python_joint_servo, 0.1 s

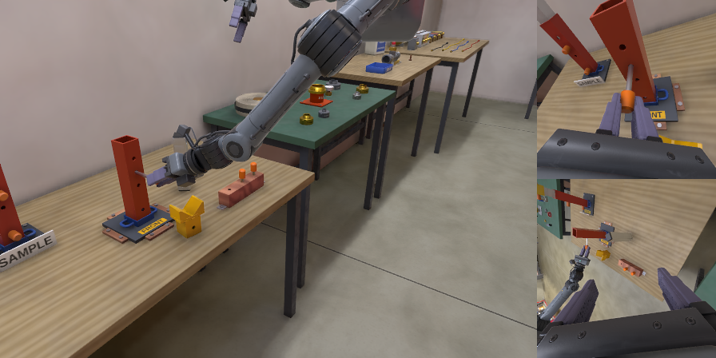R joints 54 74 -34 132 -74 10 -21, 422 -228 480, 31 53 -79, -10 -81 -58, 94. L joints 64 54 -117 79 21 -10 -127, 630 337 172, 82 -28 -49, -53 -68 -50, 20. Torso joints 519. Base. Camera 391 1250 629, -5 -89 -45, -100 6 1
right.servo_j([0.936, 1.285, -0.588, 2.299, -1.293, 0.170, -0.361])
right.gripper.move(0.094)
left.servo_j([1.122, 0.940, -2.051, 1.381, 0.369, -0.169, -2.221])
left.gripper.move(0.020)
torso.move(0.519)
base.move(0.000, 0.000, 0.000)

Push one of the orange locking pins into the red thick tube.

right.servo_j([0.945, 1.282, -0.587, 2.293, -1.301, 0.174, -0.362])
left.servo_j([1.150, 0.895, -2.072, 1.349, 0.355, -0.182, -2.188])
left.gripper.move(0.000)
torso.move(0.517)
